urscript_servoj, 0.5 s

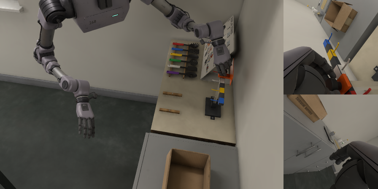R joints -30 15 125 155 42 -162, 368 -283 115, 33 -40 -85, 94 4 35, 96, tips 15 -12 123, 26 105 124, 5 106 125, -16 106 122, -40 102 103. L joints 4 46 116 43 -68 -31, 517 442 286, 30 35 -89, -74 67 1, 23, tips 16 -29 124, 22 -66 125, 5 -67 125, -11 -40 63, -27 -38 57. Torso joints 577. Base. Camera 1154 -419 1148, -60 35 -72, 51 86 -1
servoj([-0.5221, 0.2662, 2.1825, 2.7077, 0.7353, -2.8238]) # right
rq_move(0) # right
set_thumb([0.015, -0.012, 0.123]) # right
set_index([0.026, 0.105, 0.124]) # right
set_middle([0.005, 0.106, 0.125]) # right
set_ring([-0.016, 0.106, 0.122]) # right
set_little([-0.040, 0.102, 0.103]) # right
servoj([0.0730, 0.8042, 2.0255, 0.7525, -1.1881, -0.5497]) # left
rq_move(194) # left
set_thumb([0.016, -0.029, 0.124]) # left
set_index([0.022, -0.066, 0.125]) # left
set_middle([0.005, -0.067, 0.125]) # left
set_ring([-0.011, -0.040, 0.063]) # left
set_little([-0.027, -0.038, 0.057]) # left
set_torso([0.577])
set_base([0.000, 0.000, 0.0000])

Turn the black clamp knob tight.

servoj([-0.5220, 0.2655, 2.1833, 2.7050, 0.7362, -2.8242]) # right
servoj([0.4008, 0.8658, 1.5542, 1.5792, -1.6191, -1.7500]) # left
rq_move(234) # left
set_thumb([0.018, -0.061, 0.111]) # left
set_index([0.021, -0.048, 0.119]) # left
set_middle([0.005, -0.051, 0.118]) # left
set_ring([-0.011, -0.040, 0.058]) # left
set_little([-0.027, -0.038, 0.054]) # left
